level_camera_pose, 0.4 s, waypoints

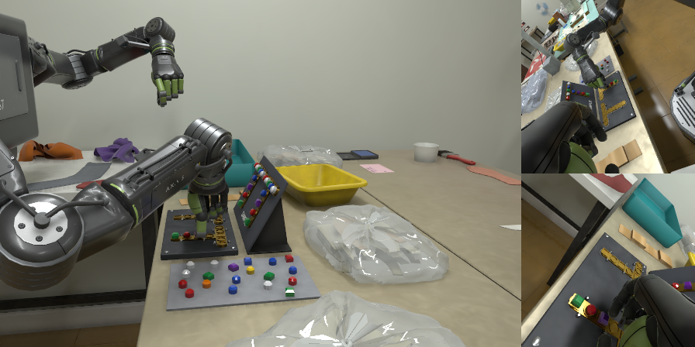R -117 312 797, 0 100 0, -15 0 99, 11, tips 17 28 107, 17 66 108, 6 43 74, -10 40 66, -21 39 60. L -258 101 1159, 0 100 0, -32 0 95, 17, tips 17 -25 106, 17 -70 108, 6 -44 74, -10 -40 66, -21 -39 59. Base. Camera 1098, 0 23 97, 100 0 0
R471578449500600500485500599011t500500500i500500500m500500500r500500500l500500500 L436525540500600500468500595017t500500500i500500500m500500500r500500500l500500500 B500500500

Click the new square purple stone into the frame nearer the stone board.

R469580453500600500488500599011i500500499 Ll500499499
